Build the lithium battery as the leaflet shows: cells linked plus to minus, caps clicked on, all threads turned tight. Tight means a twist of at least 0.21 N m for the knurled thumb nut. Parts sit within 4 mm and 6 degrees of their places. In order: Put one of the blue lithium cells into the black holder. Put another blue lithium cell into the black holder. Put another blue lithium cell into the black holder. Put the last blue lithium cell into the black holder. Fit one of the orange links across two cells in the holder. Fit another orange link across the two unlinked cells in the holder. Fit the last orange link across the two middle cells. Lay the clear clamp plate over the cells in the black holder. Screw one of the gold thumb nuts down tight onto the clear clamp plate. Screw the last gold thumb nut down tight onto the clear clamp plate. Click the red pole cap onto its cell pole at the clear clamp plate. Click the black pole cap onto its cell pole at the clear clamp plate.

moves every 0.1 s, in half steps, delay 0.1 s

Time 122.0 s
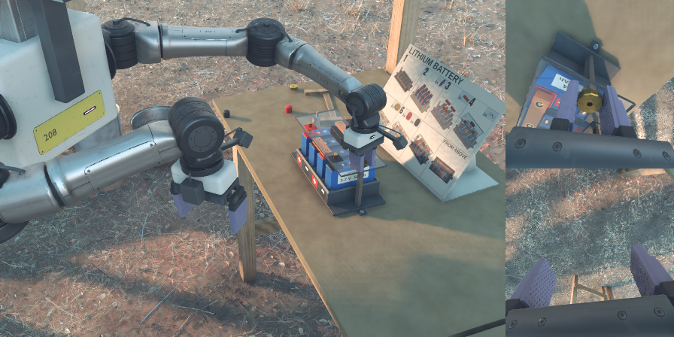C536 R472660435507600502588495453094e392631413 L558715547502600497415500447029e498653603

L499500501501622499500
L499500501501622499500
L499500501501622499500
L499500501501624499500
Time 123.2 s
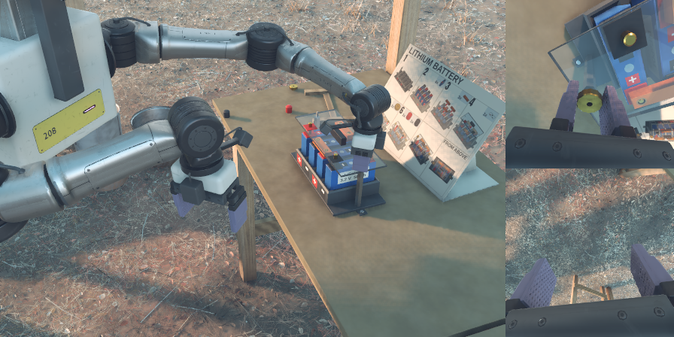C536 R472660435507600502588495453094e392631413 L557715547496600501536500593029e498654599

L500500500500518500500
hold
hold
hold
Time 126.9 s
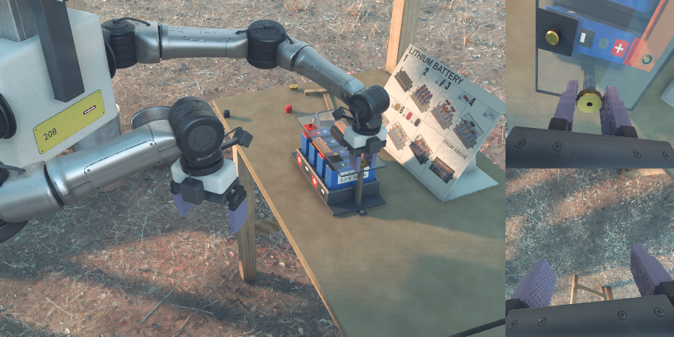C536 R472660435507600502588495453094e392631413 L557715547498600503592500540029e498653599

hold
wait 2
L500500500500532500500
L500500500500568500500
L500500500500596500500
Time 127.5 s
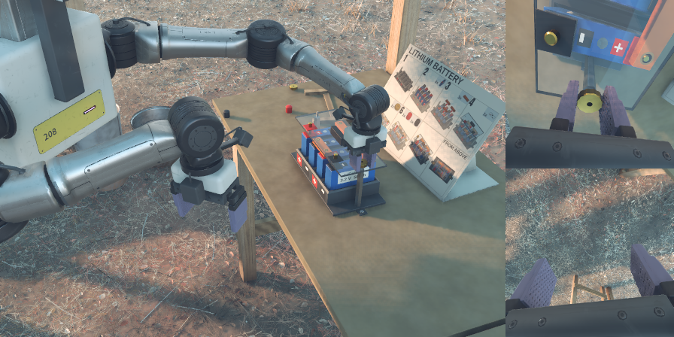C536 R472660435507600502588495453094e392631413 L557715547499600503597500524029e498653599

L500500500501610499500e500494506
L500500500501620499500
L500500500500622500500
L500500500500622500500
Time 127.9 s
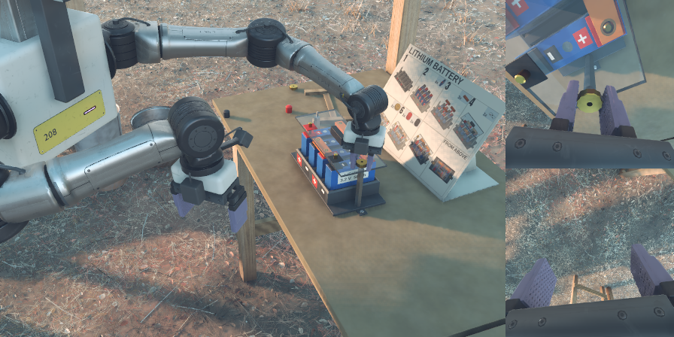C536 R472660435507600502588495453094e392631413 L558715547502600503585500447029e498652601

L500500500500622500500
L500500500500622500500
L500500500500624500500
L500500500500624500500e498498507
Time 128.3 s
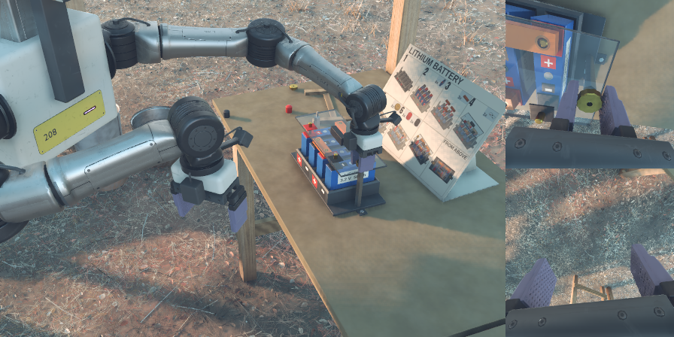C536 R472659435507600502588495453094e392631413 L558715547503600501511500401029e498653602

L500500500500622500500
L500500500500622500500
L500500500500622500500
L500500500500622500500
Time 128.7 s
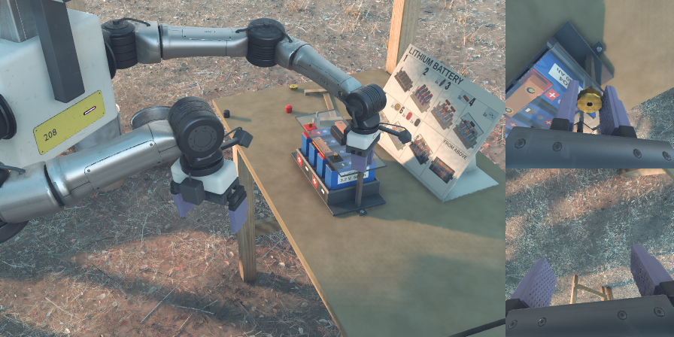C536 R472660435507600502588495453094e392631413 L558715547502600498429500429029e498654603

L500500500500622500500
L499500501500622500500
L499502501500622500500e500496494
L499502501500622500500
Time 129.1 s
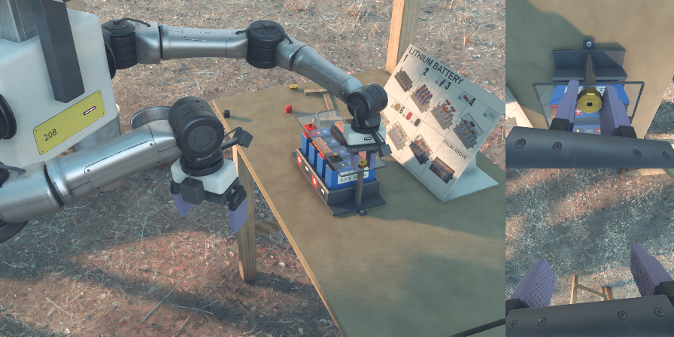C536 R472659435507600502588495453094e392631413 L558715547500600497400500499029e498654602

L499502501500622500500
L499502501499624499500
L499502501499622499500
L500502500500622500500
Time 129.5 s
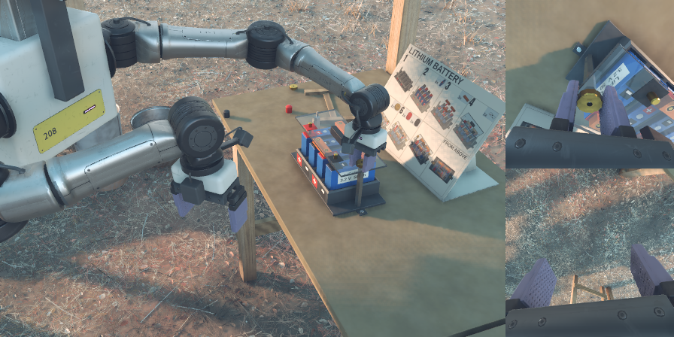C536 R472660435507600502588495453094e392631413 L557715547497600498437500578029e498654601

L500502500501620499500
L501502501501606499500
L500500500500586500510
L500500500500560500509
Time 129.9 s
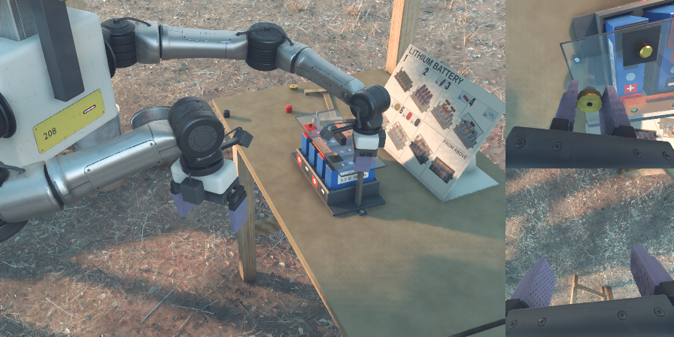C536 R472660435507600502588495453094e392631413 L557715547496600501524500597029e498655599

L500500500500536500500
L500500500500516500500
hold
hold
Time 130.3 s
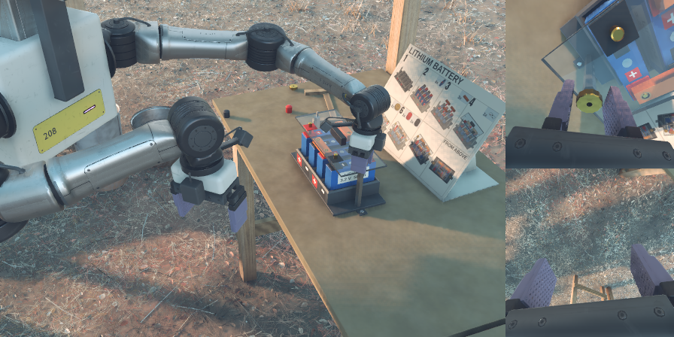C536 R472660435507600502588495453094e392631413 L557715547497600502546500589038e498655599

L500500500
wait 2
L500500500500468500500
L500500500500432500500
L500500500500404500500
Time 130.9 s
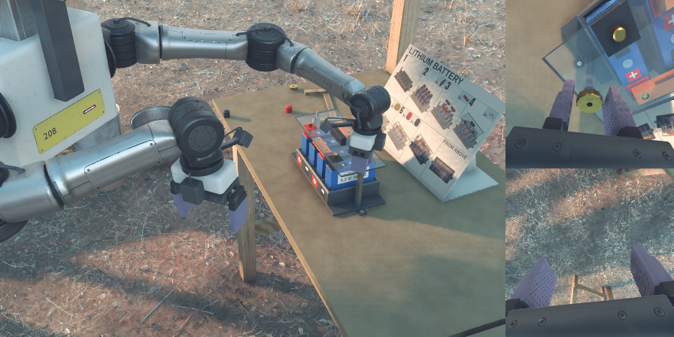C536 R472660435507600502588495453094e392631413 L557715547497600501538500593038e498655599

L500500500500388500500e498494507
L499500499500380500500
L501500499500378500500
L501500499500378500500
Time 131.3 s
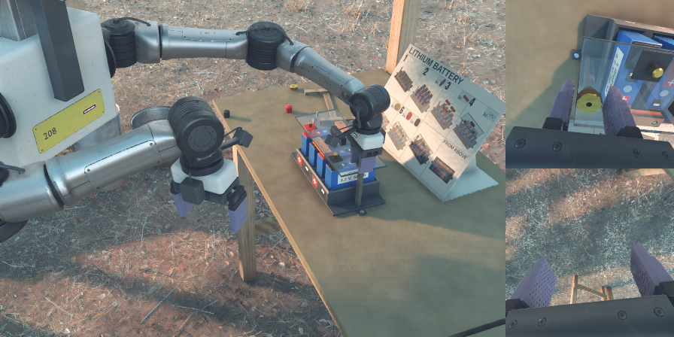C536 R472660435507600502588495453094e392631413 L557715547497600499452500588038e498654600

L500500500500378500500
L500500500500378500500
L501500501499376499500
L501500501499378499500
